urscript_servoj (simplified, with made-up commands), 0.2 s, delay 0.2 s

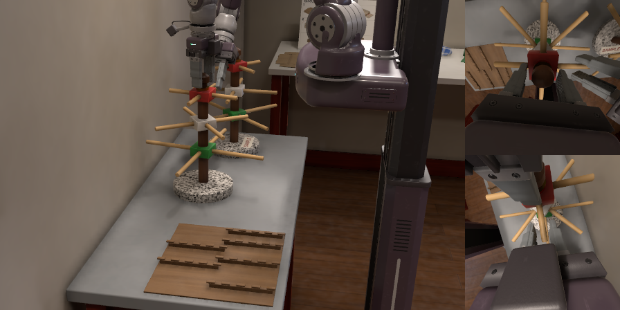R joints 7 25 31 110 71 37 -155, 397 -105 298, 8 57 -82, 99 -15 0, 28. L joints -31 24 29 89 0 38 -167, 408 -24 330, 0 0 -100, -31 -95 0, 56. Torso joints 872. Base. Camera 70 1538 763, 15 -91 -38, -99 -17 1
right: servoj([0.1285, 0.4350, 0.5368, 1.9147, 1.2401, 0.6485, -2.7135])
right: rq_move(180)
left: servoj([-0.5477, 0.4105, 0.5116, 1.5491, 0.0047, 0.6713, -2.9138])
left: rq_move(102)
set_torso([0.872])
set_base([0.000, 0.000, 0.0000])

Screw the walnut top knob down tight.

right: servoj([0.1325, 0.4310, 0.5339, 1.9186, 1.2326, 0.6510, -2.7093])
left: servoj([-0.5492, 0.4029, 0.5071, 1.5509, 0.0043, 0.6811, -2.9179])
set_base([0.000, 0.000, 0.0001])
